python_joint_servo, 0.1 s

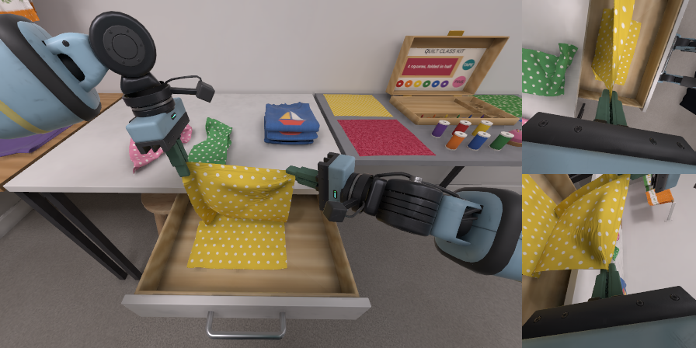R joints 101 52 -74 124 29 -28 -42, 565 -70 884, 64 73 -24, 15 19 97, 2. L joints 133 35 -80 93 104 -99 -30, 541 153 916, -5 -14 -99, -100 1 5, 2. Torso joints 266. Base. Head 0 42. Camera 240 0 1173, 74 0 -67, 0 -100 0
right.servo_j([1.763, 0.915, -1.295, 2.169, 0.506, -0.483, -0.740])
right.gripper.move(0.002)
left.servo_j([2.321, 0.617, -1.394, 1.620, 1.811, -1.723, -0.530])
left.gripper.move(0.002)
torso.move(0.266)
base.move(0.000, 0.000, 0.000)
head.move(0.000, 0.732)

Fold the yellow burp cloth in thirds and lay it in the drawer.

right.servo_j([1.753, 0.928, -1.324, 2.207, 0.512, -0.521, -0.753])
right.gripper.move(0.000)
left.servo_j([2.284, 0.643, -1.397, 1.680, 1.818, -1.710, -0.499])
left.gripper.move(0.000)
